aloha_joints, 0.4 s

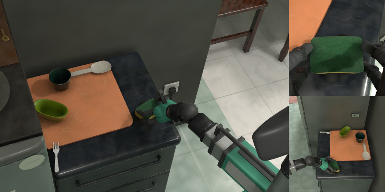R joints -66 35 19 -1 -45 92, 344 642 42, 30 63 -71, 90 -43 0, 78, tips 18 -47 147, 18 47 146, -18 47 147, -18 -47 147. Torso joints 707. Camera -666 344 1534, 57 19 -80, 40 -91 7
[-1.146, 0.035, 0.019, -0.021, -0.793, 1.603, 0.62, 0.018, -0.047, 0.147, 0.018, 0.047, 0.146, -0.018, 0.047, 0.147, -0.018, -0.047, 0.147, 0.707]

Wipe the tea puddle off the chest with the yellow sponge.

[-1.120, 0.064, 0.048, -0.001, -0.864, 1.566, 0.62, 0.018, -0.047, 0.147, 0.018, 0.047, 0.146, -0.018, 0.042, 0.147, -0.018, -0.043, 0.147, 0.706]
